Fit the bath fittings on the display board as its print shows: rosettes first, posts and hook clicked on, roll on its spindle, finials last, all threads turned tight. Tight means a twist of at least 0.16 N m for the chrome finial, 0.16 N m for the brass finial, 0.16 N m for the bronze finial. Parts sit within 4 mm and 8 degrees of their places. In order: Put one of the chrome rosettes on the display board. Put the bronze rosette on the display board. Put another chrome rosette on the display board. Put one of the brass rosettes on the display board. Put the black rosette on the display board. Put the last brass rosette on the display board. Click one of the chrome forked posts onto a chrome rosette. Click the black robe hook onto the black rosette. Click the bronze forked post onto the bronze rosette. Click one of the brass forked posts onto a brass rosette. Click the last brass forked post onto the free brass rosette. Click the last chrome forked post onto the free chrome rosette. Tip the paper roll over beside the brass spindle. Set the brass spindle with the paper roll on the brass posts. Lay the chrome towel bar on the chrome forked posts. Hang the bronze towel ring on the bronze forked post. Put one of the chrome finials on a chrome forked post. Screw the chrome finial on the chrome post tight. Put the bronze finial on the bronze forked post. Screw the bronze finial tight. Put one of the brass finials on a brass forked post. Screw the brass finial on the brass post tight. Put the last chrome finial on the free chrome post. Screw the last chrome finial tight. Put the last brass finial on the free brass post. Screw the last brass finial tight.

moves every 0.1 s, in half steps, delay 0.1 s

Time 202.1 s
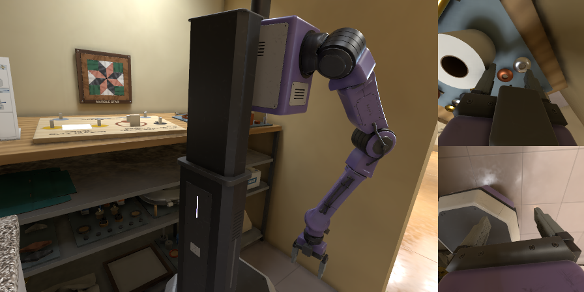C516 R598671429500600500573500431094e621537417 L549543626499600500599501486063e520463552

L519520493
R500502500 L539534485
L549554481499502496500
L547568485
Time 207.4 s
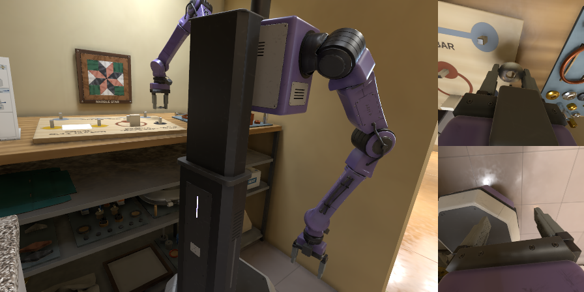C516 R598671429500600500573500431094e621537417 L422543560501600499583499556051e474427537

L411518497e450540521
L446522498e469532518
L476520499502498502500e488524516
L492516499e500516514
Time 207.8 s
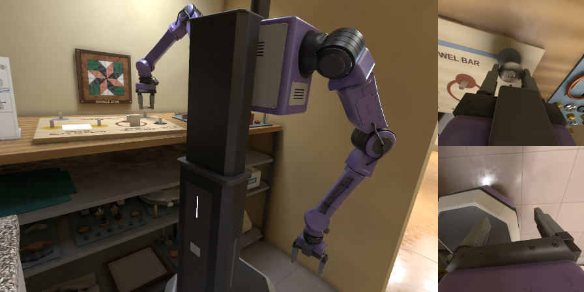C516 R598671429500600500573500431094e621537417 L405545559501600499578500562051e465435541

L498510500
hold
hold
hold
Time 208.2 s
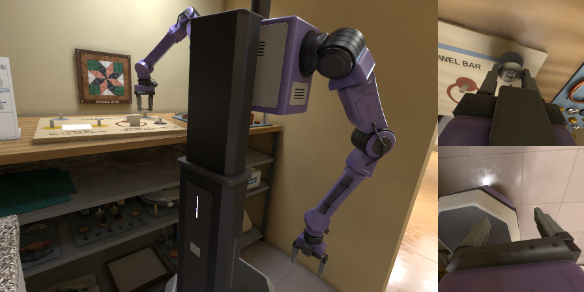C516 R598671429500600500573500431094e621537417 L404547559500600500578500563051e465437543

hold
L500504500
L500508500
L500514500
L500516502
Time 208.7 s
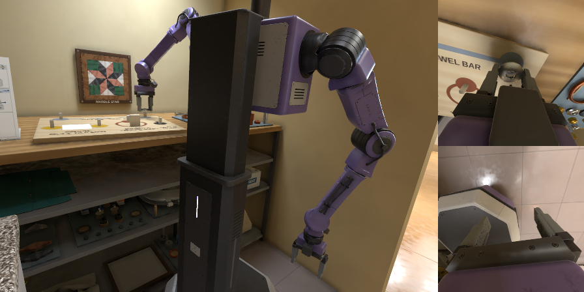C516 R598671429500600500573500431094e621537417 L404547559500600500578500563051e465437543

L500518502
L500516500
L500518498
L500516498
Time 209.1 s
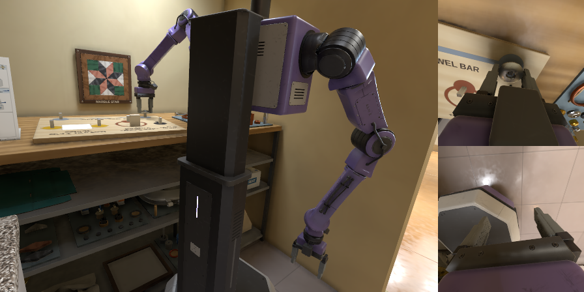C516 R598671429500600500573500431094e621537417 L404550560500600500578500563051e464438543

L500518500
L500516500
L500518500
L502518500
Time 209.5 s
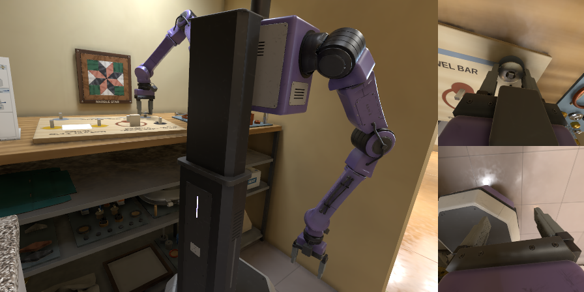C516 R598671429500600500573500431094e621537417 L404553559500600500578500563051e462440544

L502518500
L500516500
L500516500
L500516500
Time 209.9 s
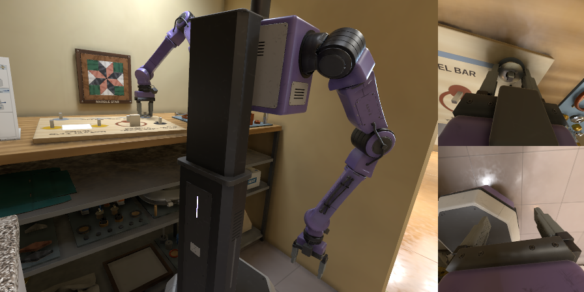C516 R598671429500600500573500431094e621537417 L404555559500600500578500563051e461441544

L500518498
L500516498
L500502500
hold
